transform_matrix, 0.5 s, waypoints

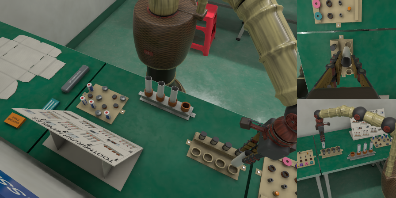R 587 617 182, 0 0 -100, 100 5 0, 24. Base. Camera 895 424 787, -47 -29 -84, -50 86 -2
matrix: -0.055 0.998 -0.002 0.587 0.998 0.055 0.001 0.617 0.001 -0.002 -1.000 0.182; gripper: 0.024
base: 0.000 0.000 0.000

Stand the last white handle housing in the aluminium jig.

matrix: -0.054 0.998 -0.007 0.512 0.999 0.054 -0.004 0.483 -0.004 -0.007 -1.000 0.233; gripper: 0.013
